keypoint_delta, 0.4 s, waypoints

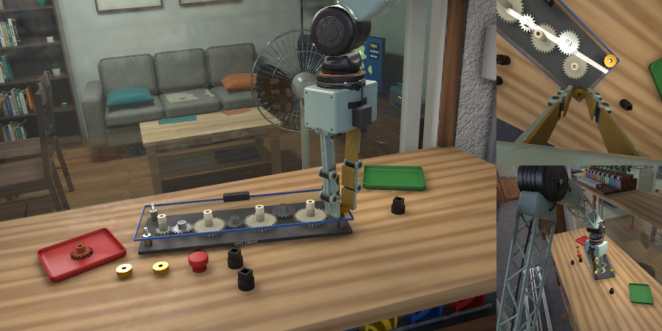R 159 423 854, 0 100 0, 79 0 62, 37. Base. Camera 495, -3 36 93, 100 7 0

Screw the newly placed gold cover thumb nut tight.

R500500500531500475469500525 B500500500
